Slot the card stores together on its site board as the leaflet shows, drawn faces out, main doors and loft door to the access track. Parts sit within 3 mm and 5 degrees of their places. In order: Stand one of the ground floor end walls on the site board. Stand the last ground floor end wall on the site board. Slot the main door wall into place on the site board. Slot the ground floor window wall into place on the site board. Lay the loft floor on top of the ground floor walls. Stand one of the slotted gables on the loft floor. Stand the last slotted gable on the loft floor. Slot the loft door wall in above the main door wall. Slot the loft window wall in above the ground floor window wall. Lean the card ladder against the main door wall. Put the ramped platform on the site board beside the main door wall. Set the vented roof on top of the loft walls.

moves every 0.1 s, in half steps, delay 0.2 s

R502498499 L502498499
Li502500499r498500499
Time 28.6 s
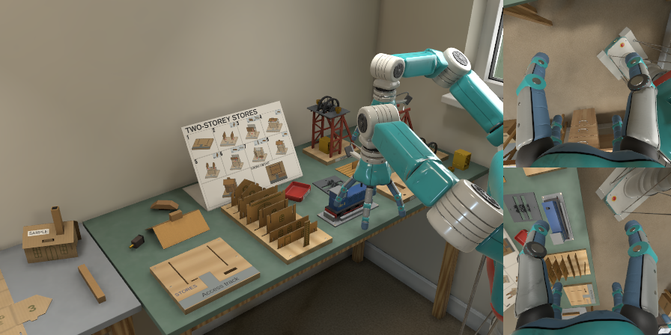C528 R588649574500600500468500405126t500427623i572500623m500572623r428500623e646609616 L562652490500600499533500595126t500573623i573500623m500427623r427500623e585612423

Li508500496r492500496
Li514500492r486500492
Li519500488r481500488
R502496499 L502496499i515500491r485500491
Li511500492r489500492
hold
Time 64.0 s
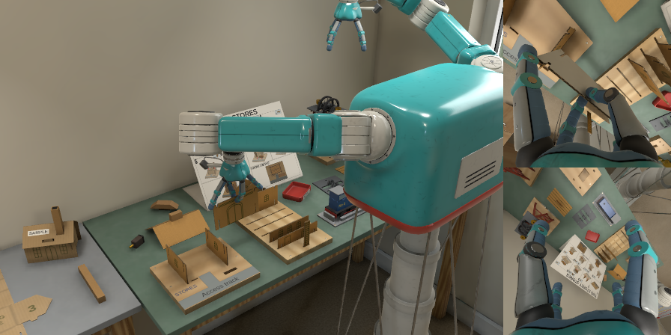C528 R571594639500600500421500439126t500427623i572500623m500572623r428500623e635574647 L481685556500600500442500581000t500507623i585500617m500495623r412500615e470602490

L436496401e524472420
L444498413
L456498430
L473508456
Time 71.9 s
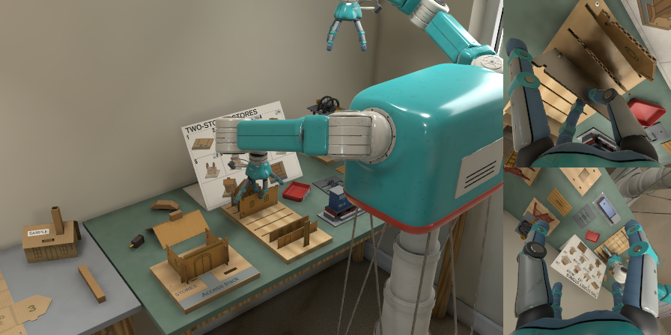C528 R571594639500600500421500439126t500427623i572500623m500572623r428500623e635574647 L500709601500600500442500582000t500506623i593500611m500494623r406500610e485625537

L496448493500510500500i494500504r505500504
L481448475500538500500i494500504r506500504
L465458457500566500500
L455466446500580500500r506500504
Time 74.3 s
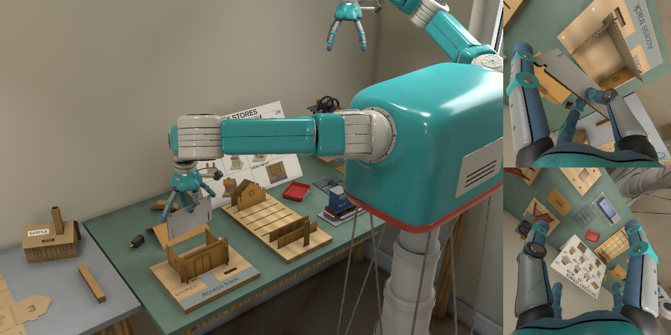C528 R571594639500600500421500439126t500427623i572500623m500572623r428500623e635574647 L450685545499600500569501428000t500505623i589500615m500494623r413500616e471601482

L501504497500502500500
hold
hold
hold
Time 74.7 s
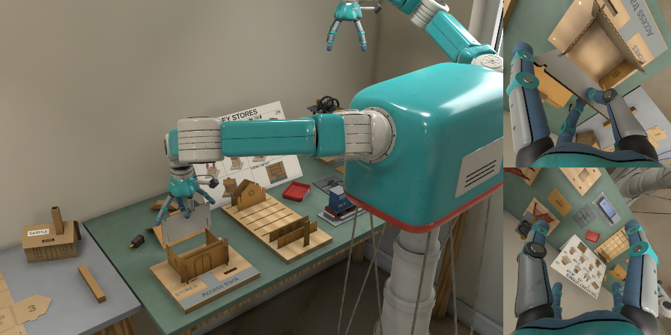C528 R571594639500600500421500439126t500427623i572500623m500572623r428500623e635574647 L448688542499600499558500419000t500505623i589500615m500494623r413500616e470602481

L500500500
L499504498499500498500
L499508498
L499510498
L502510499
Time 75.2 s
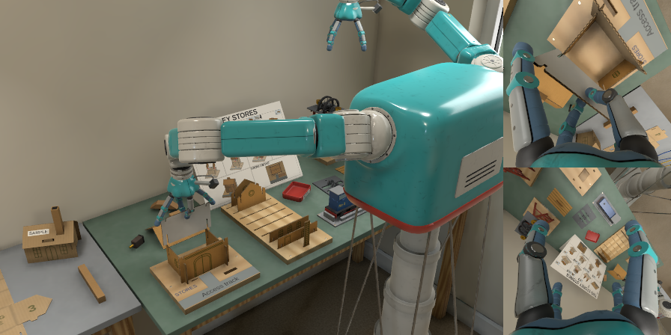C528 R571594639500600500421500439126t500427623i572500623m500572623r428500623e635574647 L448688542499600499558500419000t500505623i589500615m500494623r413500616e470603482

L502508499
L502504499502500499500m500512493
hold
L499500498
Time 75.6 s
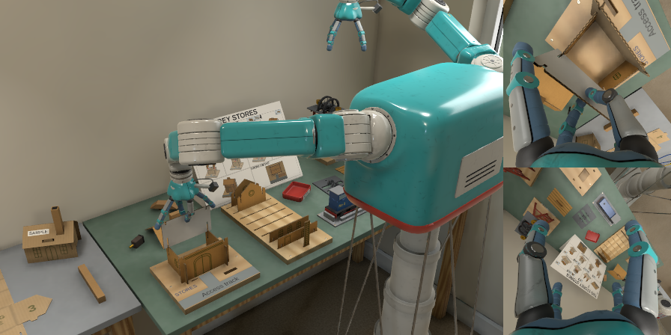C528 R571594639500600500421500439126t500427623i572500623m500572623r428500623e635574647 L447691542500600499558499418000t500505623i589500615m500494623r413500616e470604483

hold
hold
hold
L501510497
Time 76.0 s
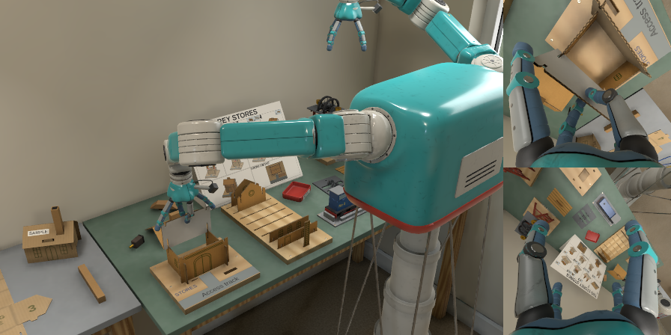C528 R571594639500600500421500439126t500427623i572500623m500572623r428500623e635574647 L447692542500600500558500418000t500505623i589500615m500494623r413500616e470604483

L501524497498502501500
L501530497
L502526499
L502526499
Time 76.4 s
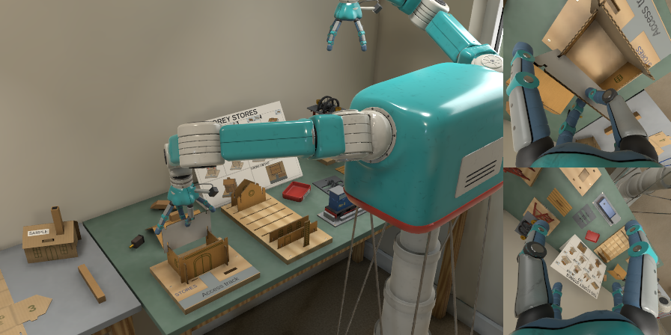C528 R571594639500600500421500439126t500427623i572500623m500572623r428500623e635574647 L447695542500600499557499418000t500505623i589500615m500494623r413500616e470606483

L501528497
L502528499
L500528500
L499522498
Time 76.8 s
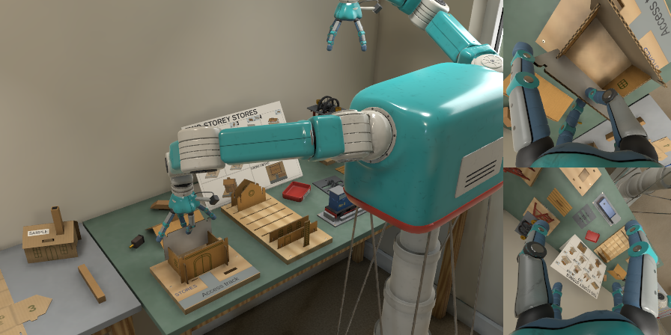C528 R571594639500600500421500439126t500427623i572500623m500572623r428500623e635574647 L447701542500600499557499418000t500505623i589500615m500494623r413500616e470609485

L502514499
hold
hold
L501498497
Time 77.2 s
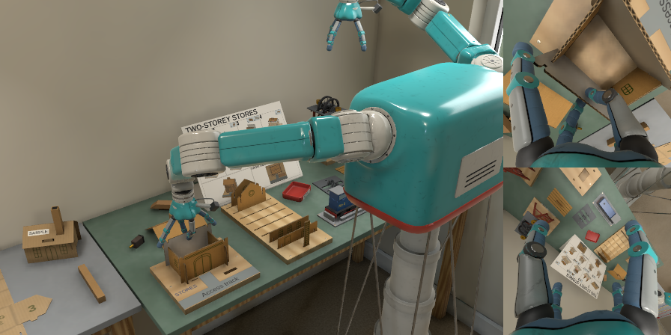C528 R571594639500600500421500439126t500427623i572500623m500572623r428500623e635574647 L447706542500600499557499418000t500505623i589500615m500494623r413500616e470612487

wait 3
Lt500495498i497500502m500506497r503500502
L500496500t500501500i500500501m500501500r500500501
Lt500502500m500499500
L500490500t500503500m500497500
L501470497t500503499i499500500m500496499r503500502
L506452504500496500500t500507500i501500499m500492500r503500502
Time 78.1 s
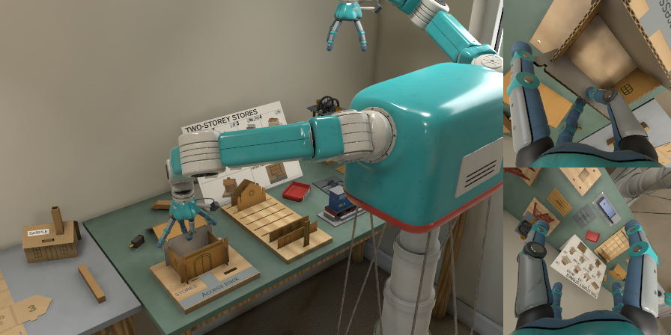C528 R571594639500600500421500439126t500427623i572500623m500572623r428500623e635574647 L447706542500600499557499418001t500507623i590500614m500493624r411500615e470612487

L530446532499476498500t500509500i504500496m500491500r493500494
L557452563499454498500i506500495e496478533
L577466586500438500500i505500496r492500494
L586480594500432500500
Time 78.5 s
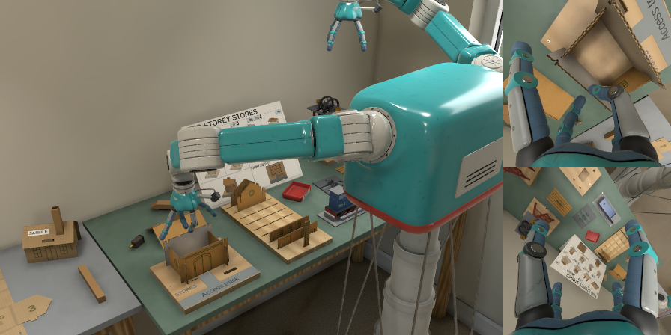C528 R571594639500600500421500439126t500427623i572500623m500572623r428500623e635574647 L450698545501600499563499422014t500514623i590500613m500486623r415500618e470609486

L592490598500428500500i502500498
L591496596500428500500i501500499r497500497
L581498587500434500500i501500499r497500497
L569496576501444502500
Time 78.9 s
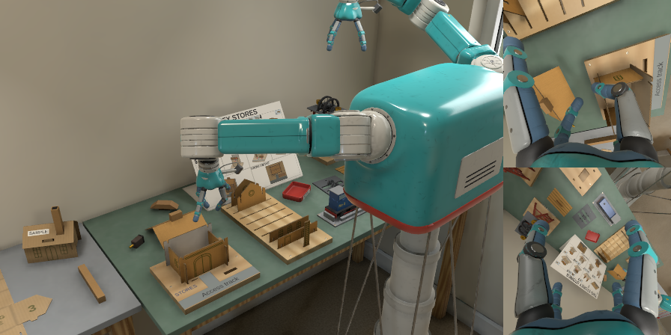C528 R571594639500600500421500439126t500427623i572500623m500572623r428500623e635574647 L465694562501600499589499454022t500517623i595500609m500482623r410500614e470608500

L552496556501458502500
L535498537500472500500
L516498516502484499500
hold
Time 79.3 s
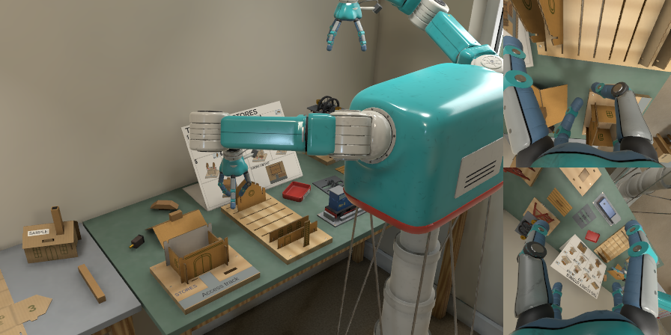C528 R571594639500600500421500439126t500427623i572500623m500572623r428500623e635574647 L482694581500600499600500500022t500518623i596500609m500482623r410500614e472612515

hold
hold
hold
B496500500
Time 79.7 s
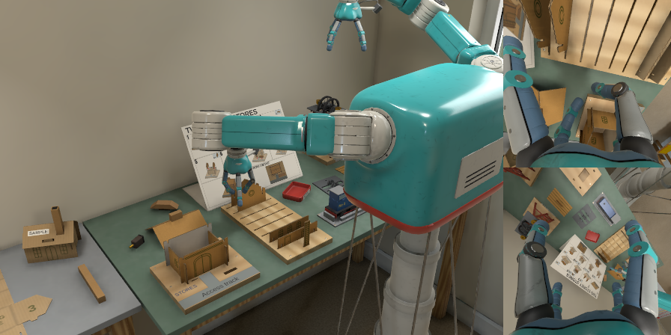C528 R571594639500600500421500439126t500427623i572500623m500572623r428500623e635574647 L484694583500600500600500507022t500518623i596500609m500482623r410500614e473612517

B483500500
B468500500
L508492491 B456500499
B453500499
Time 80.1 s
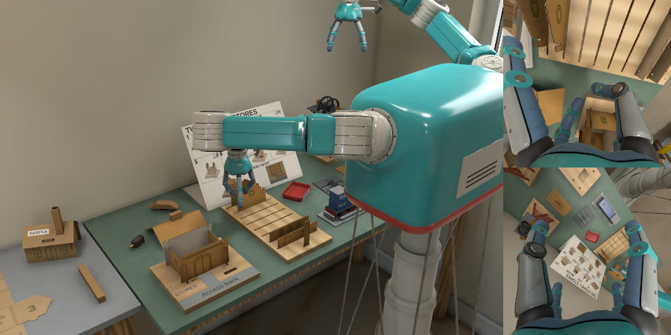C528 R571595638500600499421500439126t500427623i572500623m500572623r428500623e637574645 L485695582500600500600500507022t500518623i596500609m500482623r410500614e475612515

L502496499 B458500499
B469500499
B484500498
B496500494
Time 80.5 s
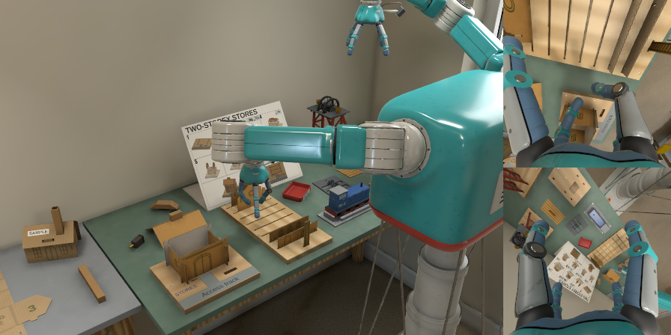C528 R585594621499600500421500439126t500427623i572500623m500572623r428500623e648574630 L497693565500600500600500507022t500518623i596500609m500482623r410500614e486612500

B501500487
B503500477
B505499468
L504496499 B507498462
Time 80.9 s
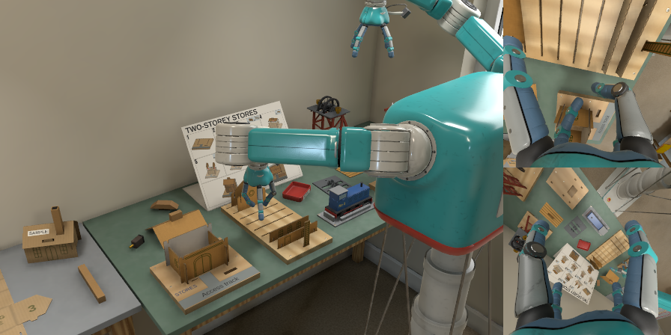C528 R587594619500600500420500439126t500427623i572500623m500572623r428500623e652574627 L499694564500600500600500506022t500518623i596500609m500482623r410500614e488612499

R501498502 B509496455
R500500504 B510495447
B510494443
R504498498 L502496499 B511491442
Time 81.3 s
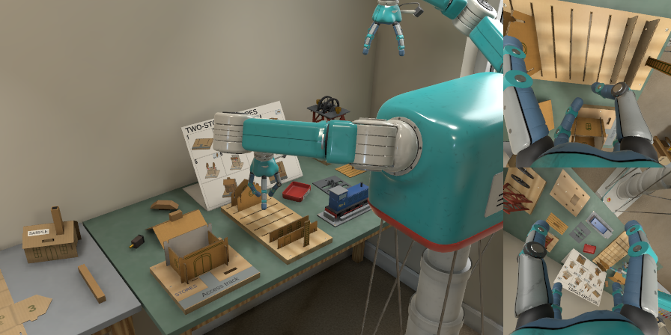C528 R598594624500600500414500450126t500427623i572500623m500572623r428500623e663574624 L505694581500600500600500493022t500518623i596500609m500482623r410500614e485613517

B512489441
B513487436
R501498502 B514485433
L503498500 B515482434
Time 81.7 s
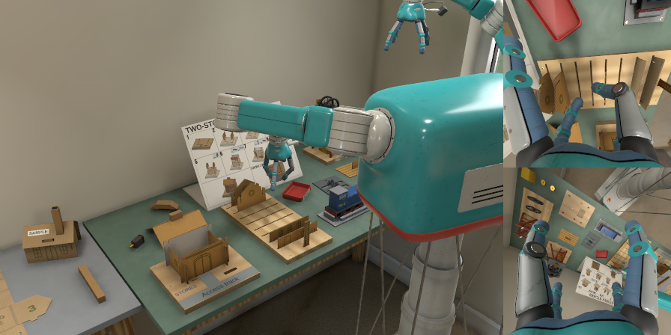C528 R618594630500600500405500469126t500427623i572500623m500572623r428500623e682574617 L518694607500600500596500473022t500518623i596500609m500482623r410500614e485612549

B516479439
B517476441
B518474441
B517472443
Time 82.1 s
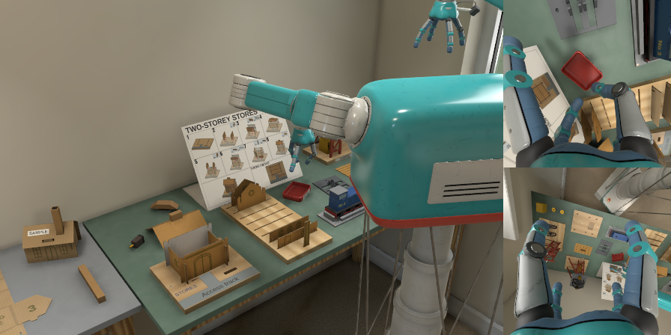C528 R644594632500600500400500493126t500427623i572500623m500572623r428500623e702574603 L540694635500600500586500450022t500518623i596500609m500482623r410500614e495613586

B516469446
B515467453
B514465458
B513463463
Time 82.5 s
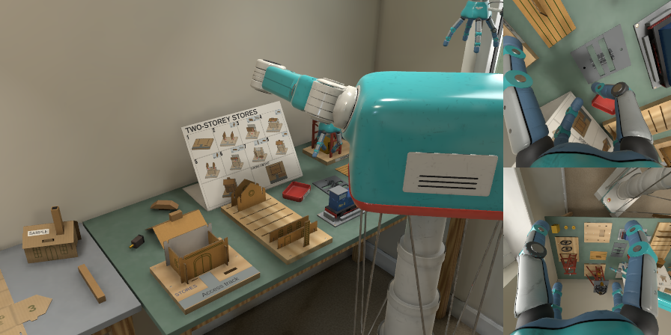C528 R667594629500600500401500517126t500427623i572500623m500572623r428500623e716574588 L567694657500600500572500431022t500518623i596500609m500482623r410500614e511613620

B511461469
R500498500 B509459478
L497496497 B507457485
B505456494
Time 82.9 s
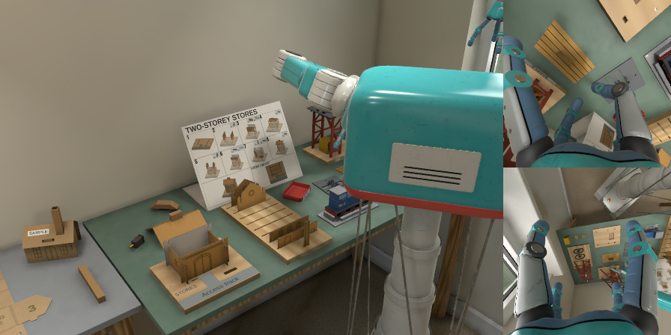C528 R683594625500600500406500534126t500427623i572500623m500572623r428500623e725574575 L590694669500600500559500419022t500518623i596500609m500482623r410500614e528613643

B503454503
B501453511
L496496497500500500500
R496496497 L496498497
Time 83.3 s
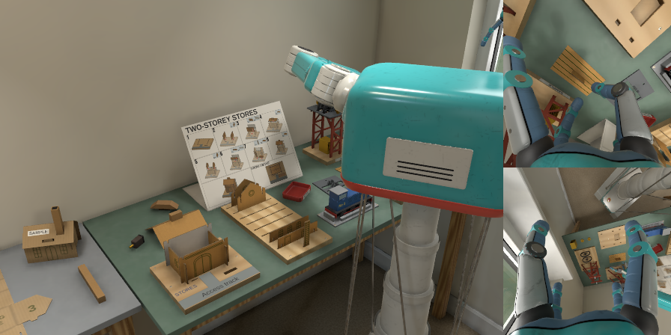C528 R691594623500600500409500541126t500427623i572500623m500572623r428500623e728574570 L601694674500600500553500415022t500518623i596500609m500482623r410500614e537612652

hold
hold
hold
L500498500
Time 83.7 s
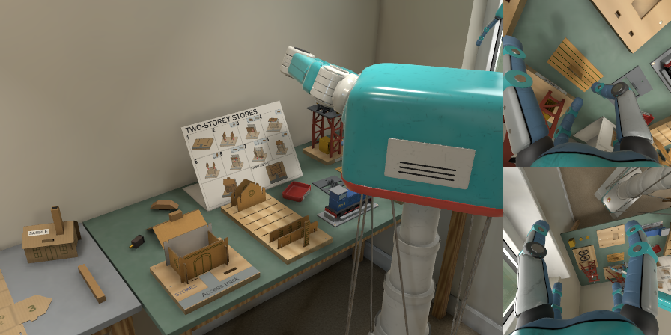C528 R688594625500600500408500538126t500427623i572500623m500572623r428500623e727574573 L597694673500600500555500417022t500518623i596500609m500482623r410500614e534612650

hold
hold
hold
L500500500 B500500500
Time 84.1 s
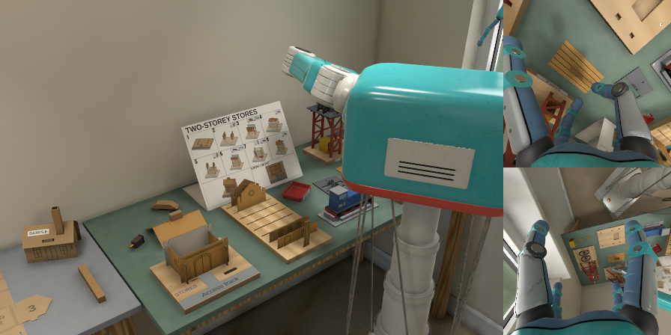C528 R689594625500600500408500539126t500427623i572500623m500572623r428500623e727574572 L598694673500600500555500416022t500518623i596500609m500482623r410500614e535612651

L498516508
L495536515
R499498494 L493552527
R498496491 L490560531
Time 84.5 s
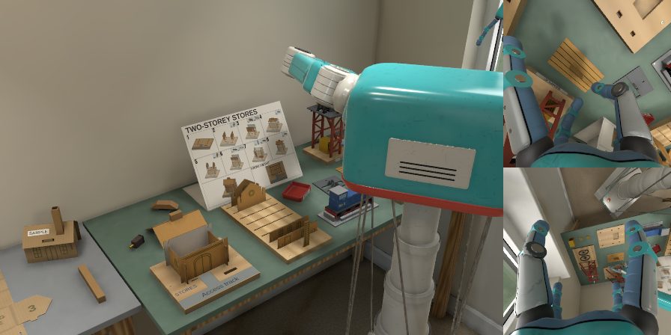C528 R689594626500600500408500539126t500427623i572500623m500572623r428500623e728574573 L597695674500600500555500416022t500518623i596500609m500482623r410500614e535613651

R496496497 L491564525502498500500
L495560515
L498544508
L498526502
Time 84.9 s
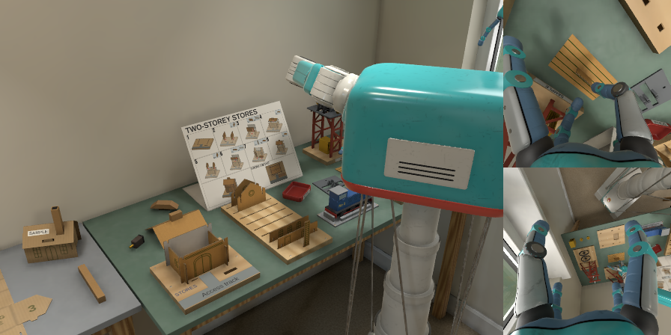C528 R689594624500600500408500539126t500427623i572500623m500572623r428500623e728574572 L596706680500600500555500416022t500517623i596500609m500482623r410500614e539622651

R499496496 L498512498
L498504498
hold
hold
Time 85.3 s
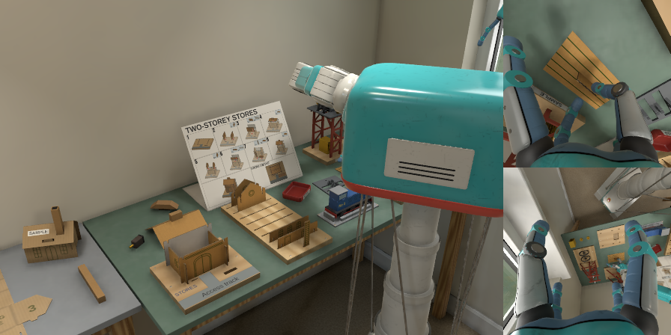C528 R689594624500600500408500539126t500427623i572500623m500572623r428500623e727574572 L596716681499600500555500417022t500518623i596500609m500482623r410500614e541626650

hold
L500512498t500496500m500504500r494500494
L500526498t500495500m500505500
L500530498t500495500m500505500
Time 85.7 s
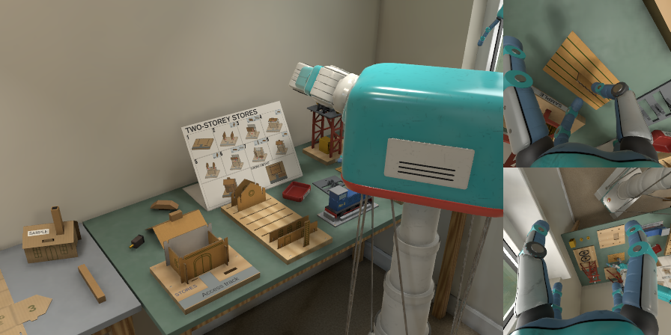C528 R689594625500600500408500539126t500427623i572500623m500572623r428500623e727574572 L596716681499600500555500417022t500518623i596500609m500482623r410500614e541626650

L500522498t500495500m500505500
L498510498t500495500m500505500
Lt500495500m500506500
Lt500495500m500506500
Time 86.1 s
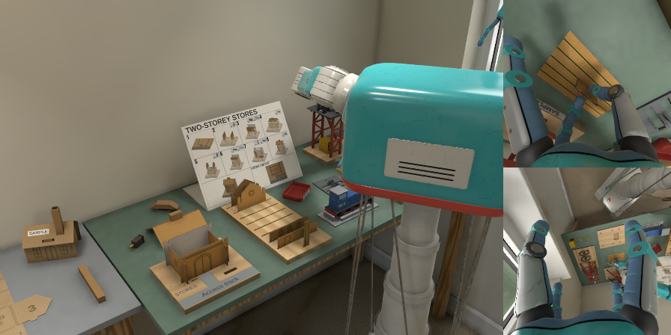C528 R689594625500600500408500539126t500427623i572500623m500572623r428500623e727574572 L596722681499600500555500417012t500512623i596500609m500487623r408500612e544630649

Lt500495500m500506500
Lm500505499
L500498498t500497498i500500501m500506496r497500497
Lt500494495i498500502m500511492r499500499
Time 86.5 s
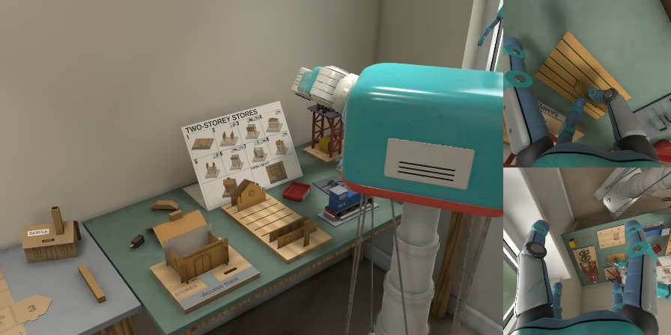C528 R689594625500600500408500539126t500427623i572500623m500572623r428500623e727574572 L596722681499600500555500417001t500506624i596500609m500492624r408500612e544630649

Lt500491493i495500504m500514490r502500502
L498494498t500492494i495500504m500513492r504500503
L494474497500504498500t500491495i495500504r504500503
L489448494500510498500i495500504m500512493r504500503
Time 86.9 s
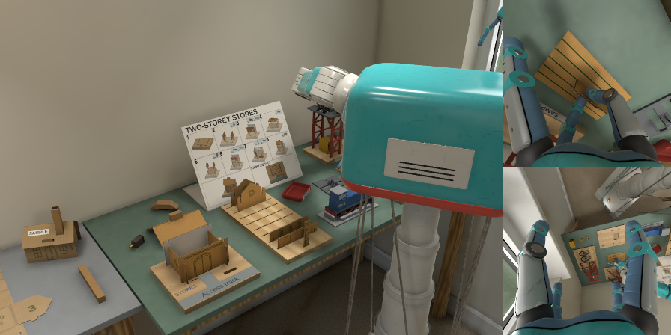C528 R689594625500600500408500539126t500427623i572500623m500572623r428500623e727574572 L596722681499600500555500417000t500506623i594500610m500494623r409500613e544631649

L474422487500524500500i495500504r504500503
L456410475500540500500i494500504r503500502
L433422465500550500500i494500504
L415442455500552500500i494500504
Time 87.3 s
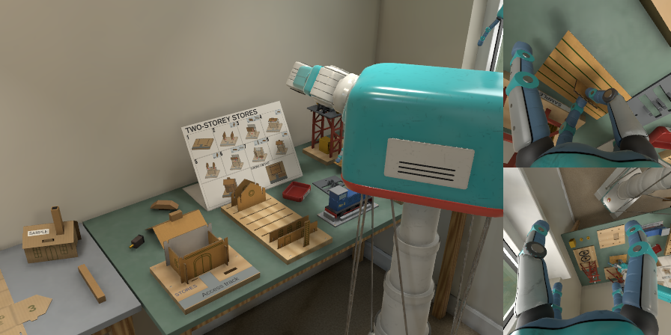C528 R689594625500600500408500539126t500427623i572500623m500572623r428500623e727574572 L593713680500600500547500412000t500505622i588500615m500494623r414500617e537624650

L409446452500550502500i494500503
L413438453500548502500
L428438460498542500500
L441444468498534500500i496500502
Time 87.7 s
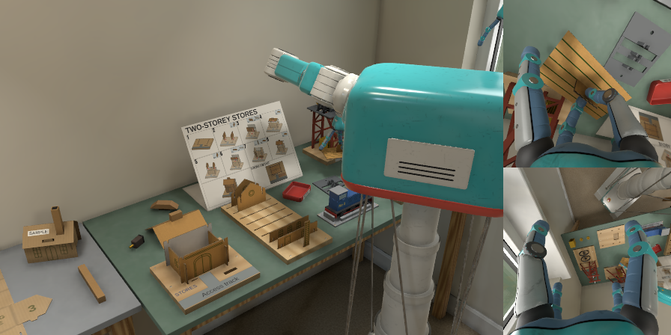C528 R689594625500600500408500539126t500427623i572500623m500572623r428500623e727574572 L577699671500600501512501401000t500505622i582500619m500494623r417500619e518611645

L459458478500524500500
L472472484500516500500
L487484493
L496492497500504502500
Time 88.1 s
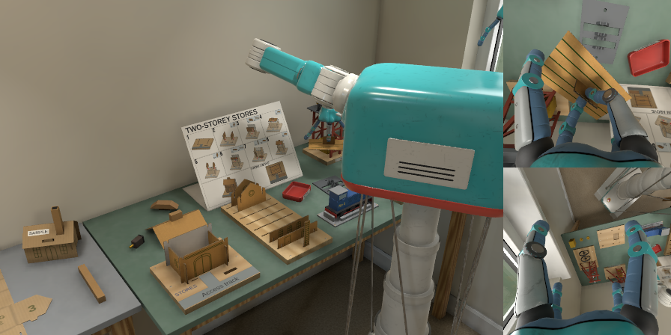C528 R689594625500600500408500539126t500427623i572500623m500572623r428500623e727574572 L564688664500600501486501401000t500505622i577500621m500494623r418500619e505602637

hold
L500500500500500500500
hold
L498498498
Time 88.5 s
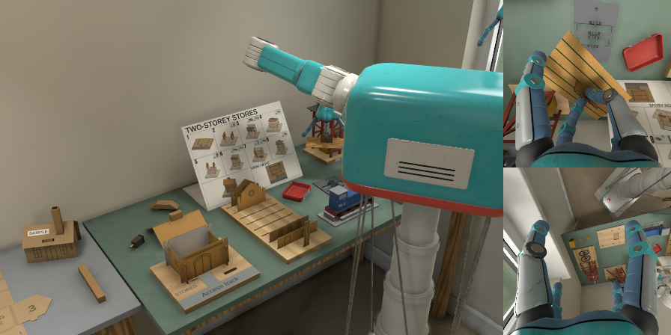C528 R689594625500600500408500539126t500427623i572500623m500572623r428500623e727574572 L563686663499600500482500402000t500505622i576500622m500494623r418500619e504601636

hold
B499500505
B498500512
B496500520
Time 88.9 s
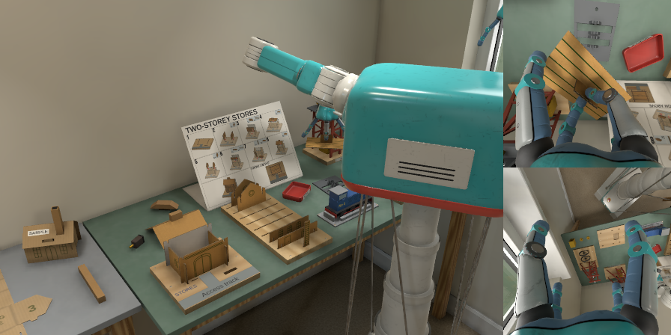C528 R689594625500600500408500539126t500427623i572500623m500572623r428500623e727574572 L562686664500600500482500402000t500505622i576500622m500494623r418500619e503601636

B494501529
R497496497 B492502537
B491503544
L498498499 B490504553
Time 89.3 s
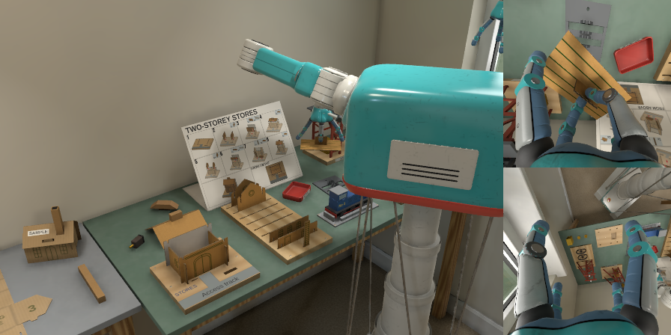C528 R684594627500600500406500534126t500427623i572500623m500572623r428500623e725574577 L555686659500600500488500401000t500505622i576500622m500494623r418500619e498601628

B488505561
R498498499 L498498499 B487506570
B486508580
R498498499 B485510588
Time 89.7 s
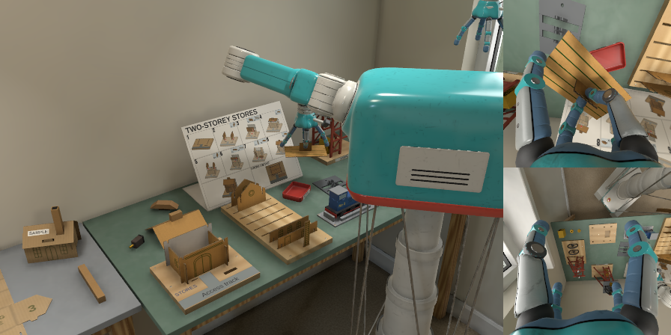C528 R671594631500600500402500521126t500427623i572500623m500572623r428500623e719574587 L540686646500600500501500400000t500505622i576500622m500494623r417500619e487601607

R499498502 L500498500 B484511596
L497498498500498500500 B484512605
R498498499500498500500 B484514608
R497498500 B483517609
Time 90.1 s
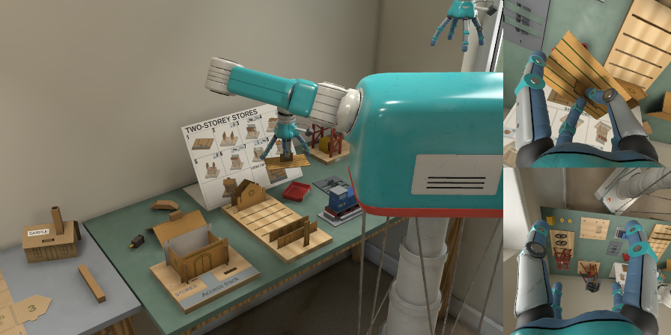C528 R655594634500600500400500505126t500427623i572500623m500572623r428500623e708574600 L523686627500600500517500401000t500505622i576500622m500494623r417500619e476601577

B483519610
B483521610
B483523609
B484526605
